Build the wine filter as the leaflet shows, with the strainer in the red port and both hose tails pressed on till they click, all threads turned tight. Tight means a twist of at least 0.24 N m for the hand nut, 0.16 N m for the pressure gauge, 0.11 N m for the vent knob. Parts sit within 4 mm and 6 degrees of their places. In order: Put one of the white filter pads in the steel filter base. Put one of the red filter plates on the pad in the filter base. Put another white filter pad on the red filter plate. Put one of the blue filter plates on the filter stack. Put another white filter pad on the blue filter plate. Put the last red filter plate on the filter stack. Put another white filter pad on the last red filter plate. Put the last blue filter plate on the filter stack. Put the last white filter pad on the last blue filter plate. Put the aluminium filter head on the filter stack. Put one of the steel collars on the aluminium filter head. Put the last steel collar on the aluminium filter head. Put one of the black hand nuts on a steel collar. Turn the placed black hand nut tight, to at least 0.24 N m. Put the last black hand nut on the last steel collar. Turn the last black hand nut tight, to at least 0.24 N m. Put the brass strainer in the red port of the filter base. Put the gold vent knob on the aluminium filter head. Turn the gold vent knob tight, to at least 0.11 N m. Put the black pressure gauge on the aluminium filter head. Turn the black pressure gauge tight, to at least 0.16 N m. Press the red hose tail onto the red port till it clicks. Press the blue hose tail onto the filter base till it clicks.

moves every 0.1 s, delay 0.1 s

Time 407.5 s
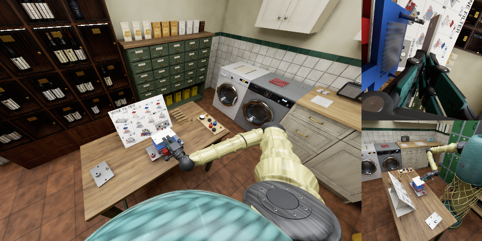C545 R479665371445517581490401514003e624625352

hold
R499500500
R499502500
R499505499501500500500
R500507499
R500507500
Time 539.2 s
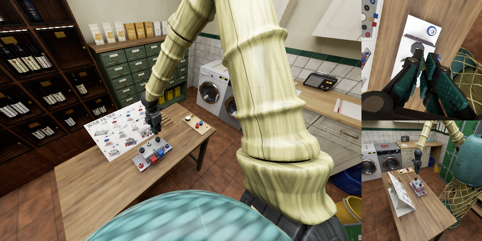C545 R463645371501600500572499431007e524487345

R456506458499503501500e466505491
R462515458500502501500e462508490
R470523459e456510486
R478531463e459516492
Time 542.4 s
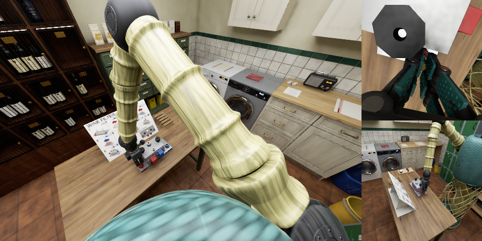C545 R438682340501600500569499427007e476511337

R500500500
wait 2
R500502500
R500506500
R500510500
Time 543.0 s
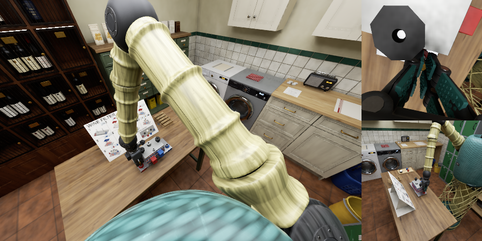C545 R437683341501600500569499427007e476511338

R500511500
R500508499
R500505499
hold
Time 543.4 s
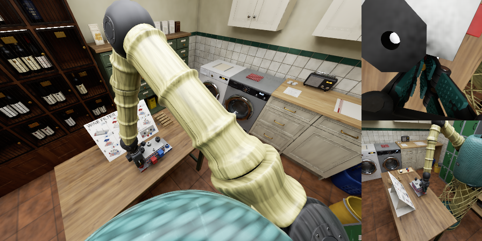C545 R438687340501600499569499427007e474514338

R500500500
hold
hold
R500500500500500500506
hold
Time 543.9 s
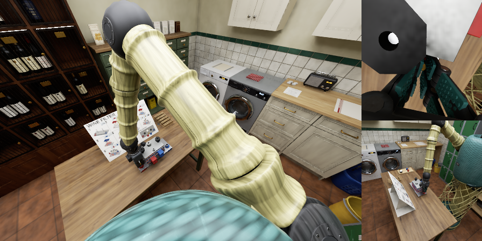C545 R437687340501600500569499427007e473515337

R500499500500500500510
R500497500500500500507
R500492500500500500505
R500485499
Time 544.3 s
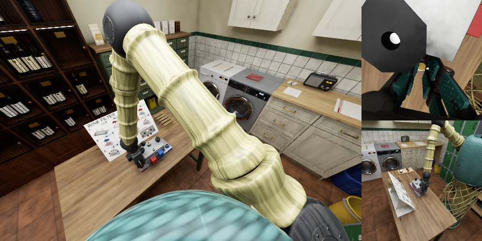C545 R438686341501600500569499427014e473514337

R500478499
R500471500
R500467500
R500464500
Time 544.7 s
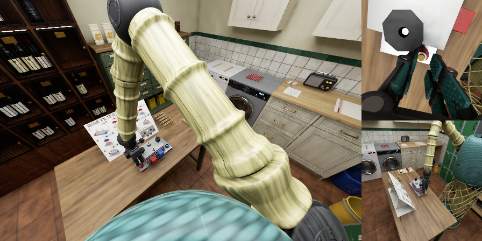C545 R437676340500600500569500427022e479507337

R502465503500498500500
R505467507500495500500
R512472516500489500504
R521478527499482500500
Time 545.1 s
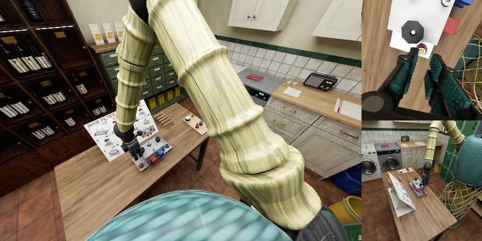C545 R439661343500600500573500431023e491497338

R529485538499476500500e558502535
R535489547500471500500e564509537
R538492549500468500506e569514537
R538493549500467500500
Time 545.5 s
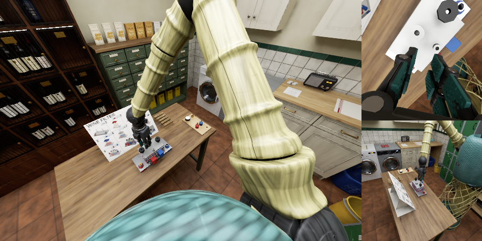C545 R452655359500600500593500464029e515497350

R538493551500466500500
R538495551500466499500
R539496551501466499500
R538498550501467500500e555523513
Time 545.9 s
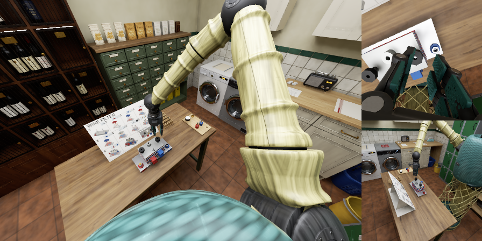C545 R468652381501600499599500513032e546507364

R538499550501467500506e552523510
R538500550500466500500e548526509
R538500551500466500500e545527507
R538500551501466500500
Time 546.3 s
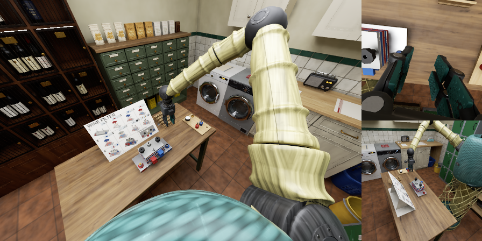C545 R485652403500600499581500559038e570518369

R538502549501466500500
R537505548501467500500
R535512547501468500500
R534520546501469499500
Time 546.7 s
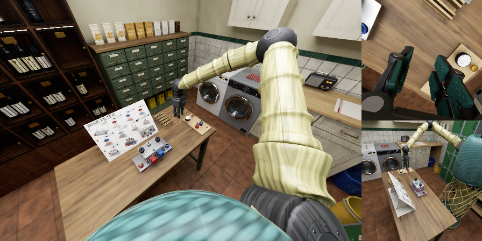C545 R502654424500600499543501590038e586530371

R532527545501471499500
R531532543501472500500
R531534542501472500500
R531535541501472500500
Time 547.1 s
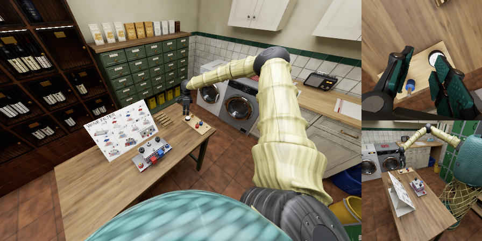C545 R516666443501600499501501600038e592544374

R529534539501473500500
R526531536501475500500
R520524529502480500500
R513517520502486500500
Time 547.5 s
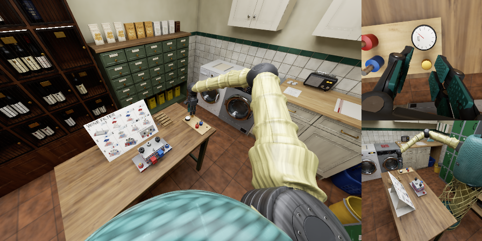C545 R529680459501600498463502593038e592560377

R506509512501492500500
R501504505501496500500
hold
hold
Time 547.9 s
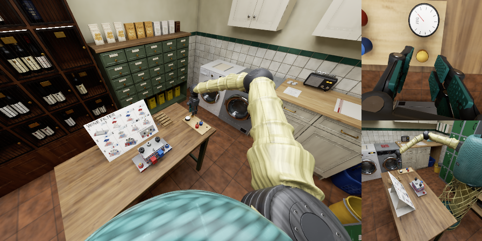C545 R532684464501600499453501588038e591566379

R499499500
hold
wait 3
R499499499
hold
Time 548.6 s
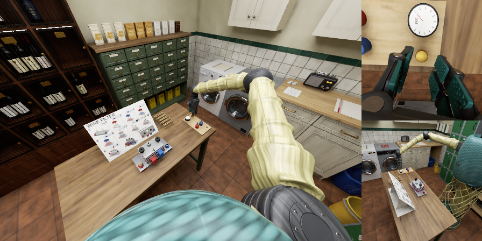C545 R532684464501600500454501589038e590566379

R499499499
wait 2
R500502499
R500507499
R500515500
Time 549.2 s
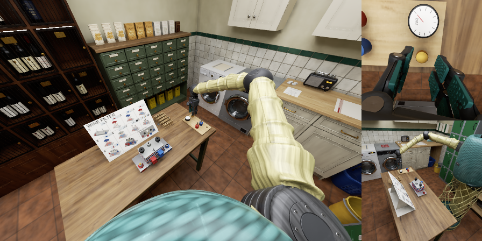C545 R532684464501600500454501589038e591566379

R499520500
R499521499
R500516499
R500510499
